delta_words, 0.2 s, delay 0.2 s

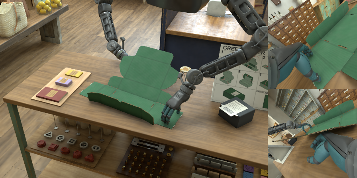R 54 869 1495, 94 31 -15, -18 10 -98, 36, tips 15 21 124, 21 72 125, 4 72 126, -12 72 122. L 189 919 1108, -5 100 2, 76 3 65, 85, tips 15 3 124, 21 -96 125, 4 -98 125, -12 -96 122. Base. Camera 1776, 1 57 82, 100 -1 0

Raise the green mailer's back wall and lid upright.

R right 4 up 42 near 62 tipnear 2 cw 8 tipleft 2 open 1t500500500i500500500r500500500 L right 2 down 13 away 2 tipaway 1 close 15t499487501i500500500m500495501r500499500 B500500500
